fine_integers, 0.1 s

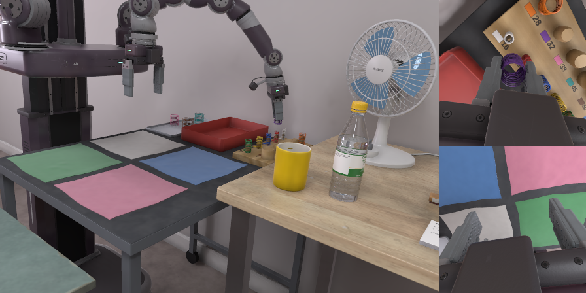R 350 -12 245, 0 0 -100, 0 -100 0, 94. L 467 555 119, 15 14 -98, 67 -74 0, 31. Base. Camera 1158 -701 421, -58 76 -30, 78 62 7
35035,-1223,24483,31397,3,-17,9400,46666,55519,11883,-28428,-10967,-2989,3088,0,0,0

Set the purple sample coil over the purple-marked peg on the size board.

35025,-1227,24481,31406,2,-15,9400,51383,54369,11830,-28854,-10015,-3144,2805,7,-10,-1
